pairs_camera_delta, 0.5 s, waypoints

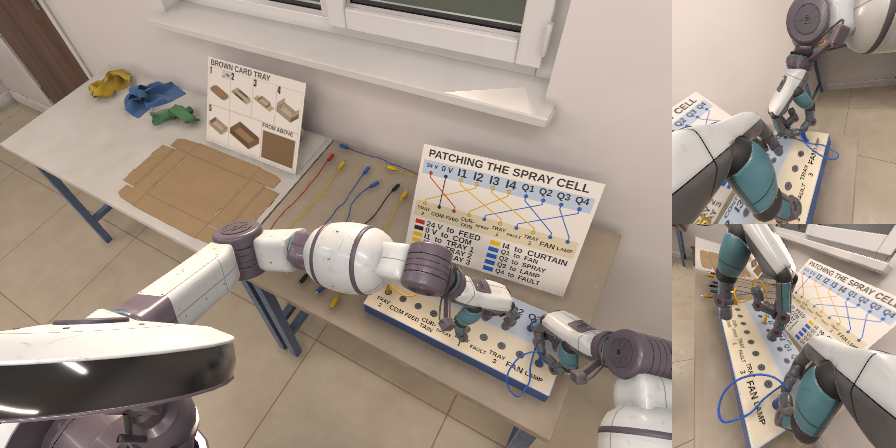R 446 282 981, -4 66 75, -20 -74 64, 0, tips 24 45 133, 28 65 136, 9 55 79. L 317 224 970, 16 71 69, -97 25 -3, 49, tips 21 -11 153, 21 -105 154, 9 -55 93. Base. Camera 1084, -14 -61 -78

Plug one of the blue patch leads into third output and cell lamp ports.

R: position x=+3 y=+11 z=+14 rotation rx=+1.4 ry=+5.2 rz=-4.7 grip=+1 thumb thumb_x=+1 thumb_y=+7 thumb_z=-3 index index_x=+1 index_y=-6 index_z=-3 middle middle_x=+0 middle_y=+0 middle_z=+0 | L: position x=+0 y=+0 z=+0 thumb thumb_x=+0 thumb_y=+0 thumb_z=+0 index index_x=+1 index_y=+0 index_z=+0 middle middle_x=+0 middle_y=-1 middle_z=-1 | base forward=+0 left=+0 turn_left=+0.0
